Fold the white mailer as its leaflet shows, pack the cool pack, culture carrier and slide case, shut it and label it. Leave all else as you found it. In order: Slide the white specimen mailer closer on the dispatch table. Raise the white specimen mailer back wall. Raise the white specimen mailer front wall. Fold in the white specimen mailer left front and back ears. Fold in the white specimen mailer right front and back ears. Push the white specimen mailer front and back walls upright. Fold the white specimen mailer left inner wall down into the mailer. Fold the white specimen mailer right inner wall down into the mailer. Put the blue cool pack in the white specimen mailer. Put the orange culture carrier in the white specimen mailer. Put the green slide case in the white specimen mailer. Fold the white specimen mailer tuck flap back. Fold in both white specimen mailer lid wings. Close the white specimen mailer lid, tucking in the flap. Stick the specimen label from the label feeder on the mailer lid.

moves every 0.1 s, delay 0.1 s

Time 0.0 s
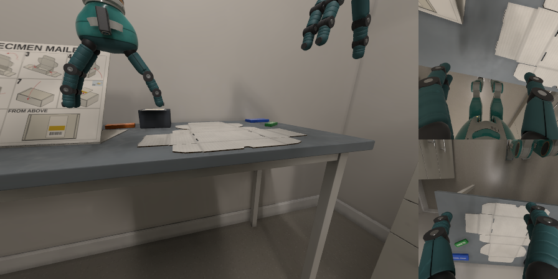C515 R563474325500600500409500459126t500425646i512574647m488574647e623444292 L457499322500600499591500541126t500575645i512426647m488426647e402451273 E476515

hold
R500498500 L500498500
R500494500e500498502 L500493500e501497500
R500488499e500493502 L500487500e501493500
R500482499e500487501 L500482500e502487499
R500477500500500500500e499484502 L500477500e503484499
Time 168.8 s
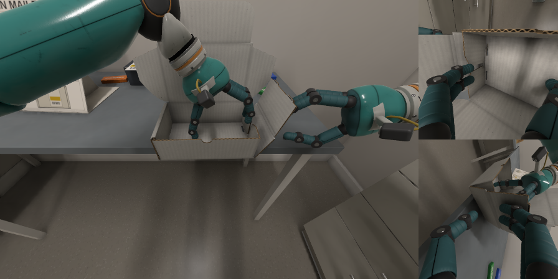C545 R545548308414545523461412526037t500473646i512527646m488526646e602535222 L515551316555583503417556498117t500601626i512467647m488467646e424516271 E500545

R491496511516485491500i500501501 L492502497502500484500
R486495515523480487500 L489499495503501480500
R485495517525478486500 L488499495504501479500
R483494513519483488500i500499500 L487499494504501478500
R480494507509493490500 L486500494504501478500
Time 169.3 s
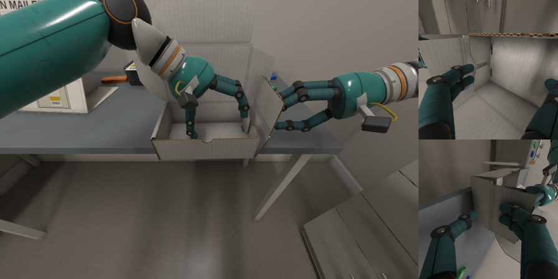C545 R541546312416552516447416492037t500473646i512527647m488526646e603531234 L513548315568573506427568501116t500600626i512467647m488467646e416520263 E500545

R477498502502500491500 L487501494504502478500
R476505500500503491500i500501500 L487502493504503478500
R482508500500503493500e490505504 L490504495503502482500
R490506501e493504501 L496507497
R496505501i500505503 Li500496500
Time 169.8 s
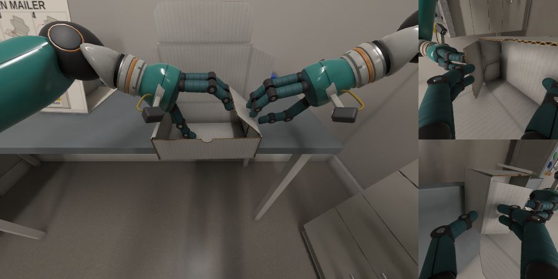C545 R530546315426565516433430476035t500473646i512523645m488526646e600530240 L505542313588547510452587511111t500597629i512470647m488467646e408526250 E500545

Ri500506503 Li500493500
Ri500506503 L503508499i500496500
Li500499500
Ri500504501 Li500502500
Li500504500m500503500
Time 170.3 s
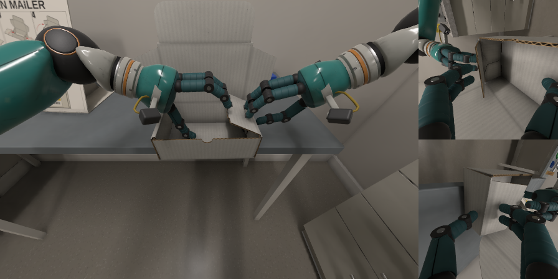C545 R530546315426566516432430477037t500473646i512528647m488526646e599530240 L505542312588546510453588511113t500597629i512465647m488467646e408527249 E500545

Ri500502500 L503508499499501495500i500513501m500511502
Ri500501500 Li500522494m500522494
Li500522494m500521494
Ri500499500 Li500521492m500521492
Li500519490m500519490
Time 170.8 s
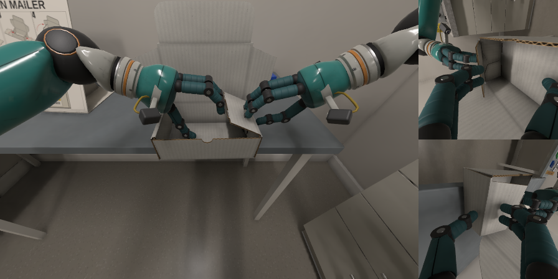C545 R529547315426566516433430477038t500473646i512529647m488526646e599531240 L505542313589545510454588511092t500597628i512488642m488488642e408527249 E500545

Li500519489m500519489
Ri500498500 Li500517488m500517488
Li500515487m500515487
Ri500497500 Li500510489m500510489
Li500506491m500506491
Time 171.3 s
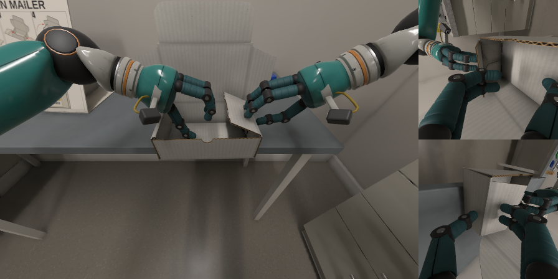C545 R529547315426566516433430477038t500473646i512529647m488526646e599531240 L505542313589545510454588511066t500597628i512514625m488514625e408527249 E500545

Li500503492m500503492
Ri500496499
Li500501497
R495503501500501495500
R490505502500503489500i500496499
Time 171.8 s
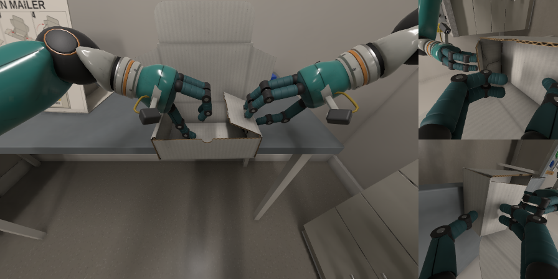C545 R529547315427566516432430477038t500473646i512528647m488526646e599531240 L505542313589545510454588511062t500597628i512518616m488518616e408527249 E500545

R489505503500505484500
R491504502500506481500i500498500
R493505502501506480500
R494508502501506480500i500499500
R495512502500506480500
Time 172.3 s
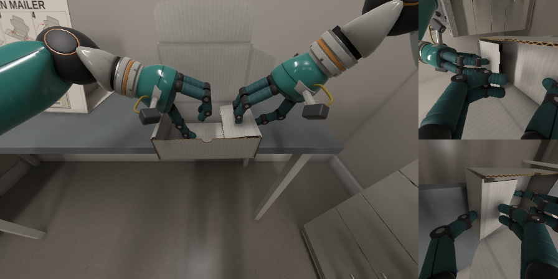C545 R525549315453586523412456484037t500472646i512525646m488526646e597528248 L505542313589545510454588511062t500597628i512518616m488518616e408527249 E500545

R495516502500506481500e482498517
R497521502500505484500i500500501e483501511
R498526502500504487500t500502500
R499521502500502492500t500503499
hold
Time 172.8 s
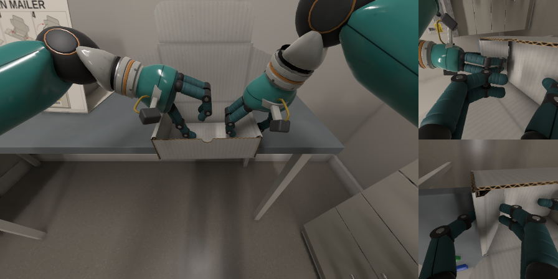C545 R524559316483595526402484492039t500471646i512527647m488526646e589527256 L505542313589545510454588511062t500597628i512518616m488518616e408527249 E500545

hold
R502502501500500500500t500501500
R504502501i500499500m500496501
R505502501
R505502501m500495500
